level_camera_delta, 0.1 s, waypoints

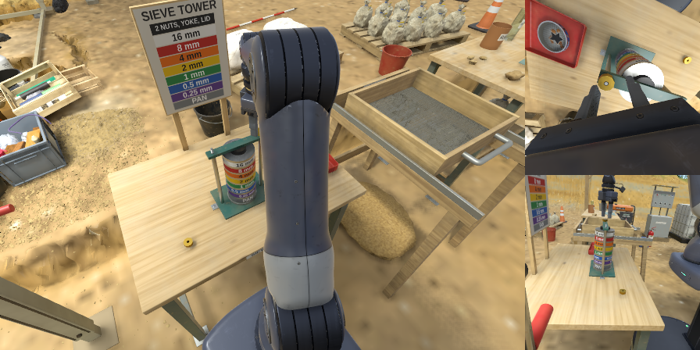R -12 484 609, 1 100 -1, -40 0 -92, 46. Base. Camera 779, 0 76 65, 100 0 0

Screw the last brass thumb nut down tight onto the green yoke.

R489496484499485500500 B500500500
